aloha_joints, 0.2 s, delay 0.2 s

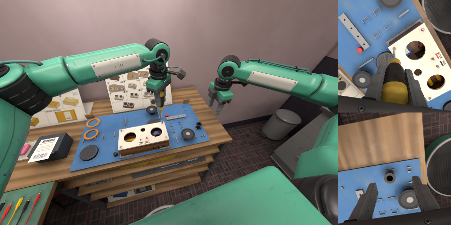R joints 101 73 -94 119 96 -93 141, 475 -376 180, 0 0 -100, -100 8 0, 55. L joints 101 1 -89 81 -78 93 -59, 545 -126 237, -2 -1 -100, -65 76 0, 29. Torso joints 581. Base. Camera 131 -28 575, 68 -23 -70, -32 -95 0
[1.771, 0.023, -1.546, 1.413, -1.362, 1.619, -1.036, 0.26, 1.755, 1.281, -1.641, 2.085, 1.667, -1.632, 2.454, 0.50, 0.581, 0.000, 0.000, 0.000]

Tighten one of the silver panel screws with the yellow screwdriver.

[1.734, 0.017, -1.516, 1.407, -1.401, 1.659, -1.932, 0.00, 1.753, 1.280, -1.642, 2.083, 1.666, -1.630, 2.453, 0.50, 0.581, 0.000, 0.000, 0.000]
